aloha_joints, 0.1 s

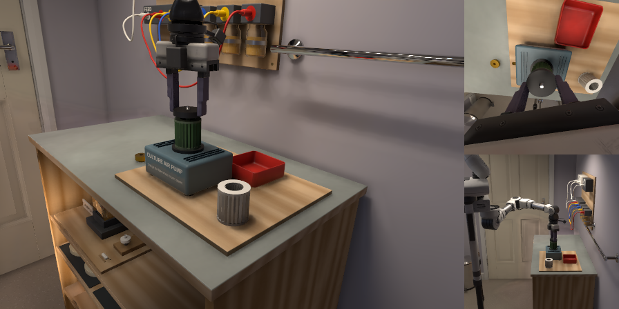R joints -56 101 89 112 80 87 -60, 700 0 162, 0 0 -100, 8 -100 0, 53. Torso joints 651. Camera 211 -383 294, 82 46 -35, 51 -86 4
[-0.985, 1.756, 1.556, 1.951, 1.397, 1.514, -1.044, 0.48, 0.651]

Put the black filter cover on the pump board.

[-0.981, 1.793, 1.506, 1.936, 1.343, 1.550, -1.040, 0.39, 0.652]
